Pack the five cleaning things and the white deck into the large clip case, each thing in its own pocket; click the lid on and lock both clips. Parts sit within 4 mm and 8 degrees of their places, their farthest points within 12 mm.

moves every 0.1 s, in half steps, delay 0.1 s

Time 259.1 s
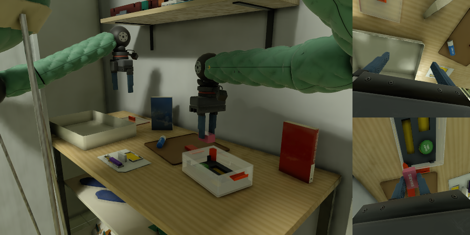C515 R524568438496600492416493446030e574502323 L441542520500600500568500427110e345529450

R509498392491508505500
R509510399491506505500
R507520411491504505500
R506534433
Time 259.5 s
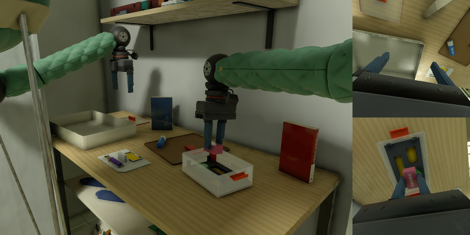C515 R526570416492599486414486450030e578501306 L441542520500600500568500427110e345529450

R505544456
R502540477498500499500
R500534487
R500518496
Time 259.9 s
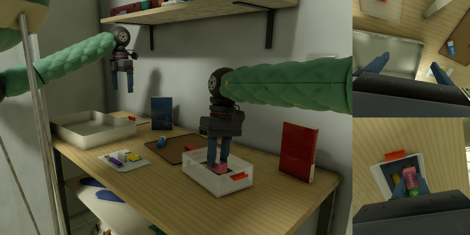C515 R526579408491598484414484451030e577504301 L441542520500600500568500427110e345529450

R501504498
hold
hold
hold
hold
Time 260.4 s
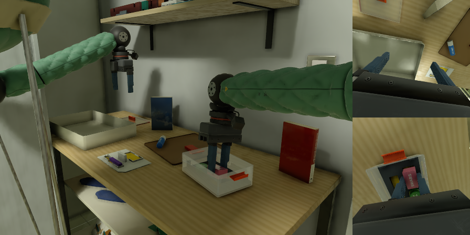C515 R527580407492598484414485451030e577504301 L441542520500600500568500427110e345529450

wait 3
R499508497
R501518498
R501518498
R500510500
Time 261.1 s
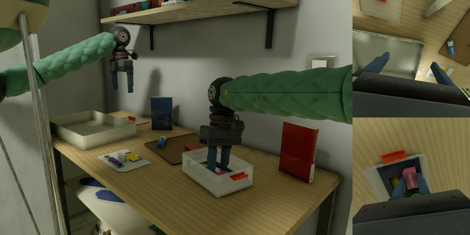C515 R527584408492598484414485451030e576505301 L441542520500600500568500427110e345529450

R499504502
R501502503503500499500
R500502500511500496500
R499504497517500492500
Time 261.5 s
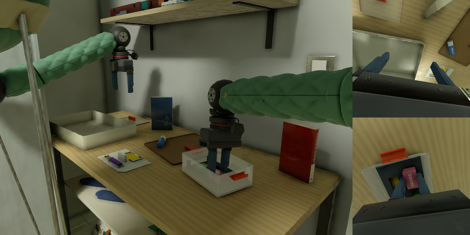C515 R527585408494599488414489451030e576505300 L441542521500600500568500427110e345529450

R498508495520500489500
R497510492520500489500
R501504494514500493500
hold
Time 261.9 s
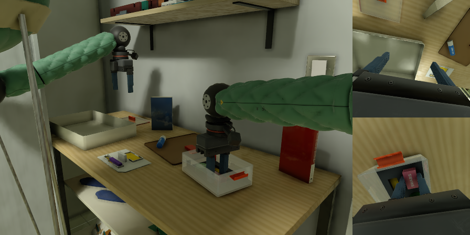C515 R527587408500600500414500450030e576506294 L441542520500600500568500427110e345529450

hold
hold
R499498497
R499498497
